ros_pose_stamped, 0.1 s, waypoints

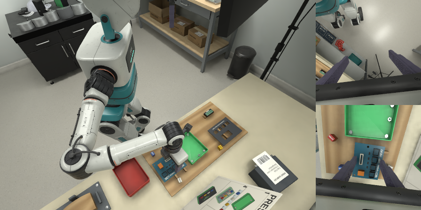R 352 -451 910, -1 0 -100, 62 -79 0, 73. L 347 271 1195, 0 0 -100, 0 100 0, 128. Base. Camera 342 -722 1662, -7 62 -78, 100 5 -5
right_pose: {position: {x: 0.3524, y: -0.4512, z: 0.9103}, orientation: {x: 0.945, y: 0.328, z: -0.003, w: 0.001}}
right_gripper: {position: 0.0734}
left_pose: {position: {x: 0.3468, y: 0.2714, z: 1.1950}, orientation: {x: 0.000, y: -1.000, z: 0.000, w: 0.000}}
left_gripper: {position: 0.1280}
base: {forward: 0.0000, left: 0.0000, turn_left: 0.000}

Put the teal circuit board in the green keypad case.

right_pose: {position: {x: 0.3525, y: -0.4518, z: 0.9037}, orientation: {x: 0.943, y: 0.333, z: 0.002, w: 0.002}}
left_pose: {position: {x: 0.3462, y: 0.2723, z: 1.1954}, orientation: {x: 0.000, y: -1.000, z: 0.000, w: 0.000}}
